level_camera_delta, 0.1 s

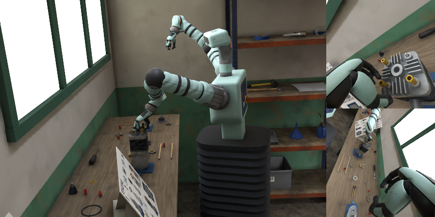R 29 335 2504, -7 100 5, -61 0 -79, 12, tips 14 22 91, 14 57 92, 6 36 63. L -152 661 1852, 0 100 1, 87 0 50, 12, tips 16 -22 91, 14 -57 92, 5 -37 58. Base. Camera 886, -2 28 96, 100 7 0

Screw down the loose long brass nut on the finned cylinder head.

R500500501500500500501t500499500m500500499 L501500502499447500501t499500500i500500500m500500504 B500500500
